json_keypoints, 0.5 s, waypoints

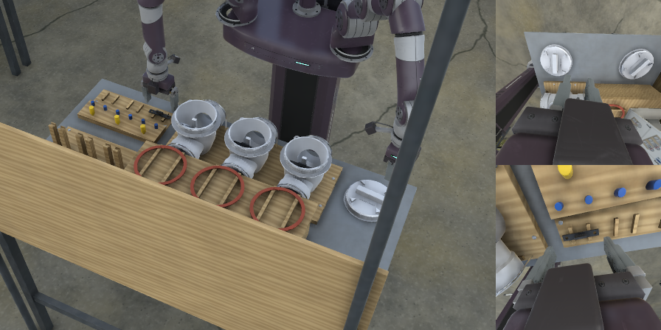R 247 -379 62, -1 1 -100, -1 -100 -1, 94. L 408 432 282, 0 0 -100, 99 -17 0, 30. Base. Camera 1574 491 1559, -61 -25 -76, -41 91 3
{"right": {"points": [248.3, -380.3, 182.5, 248.0, -322.6, 62.9, 246.5, -436.3, 62.1]}, "left": {"points": [407.7, 432.0, 402.4, 432.6, 428.2, 282.4, 383.5, 436.5, 282.3]}, "base": [0.0, 0.0, 0.000]}

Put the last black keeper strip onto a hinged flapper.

{"right": {"points": [247.3, -379.8, 172.8, 247.8, -322.4, 53.1, 246.2, -436.2, 52.6]}, "left": {"points": [407.7, 433.0, 402.0, 432.6, 429.2, 282.1, 383.5, 437.5, 281.9]}, "base": [0.0, 0.2, 0.000]}
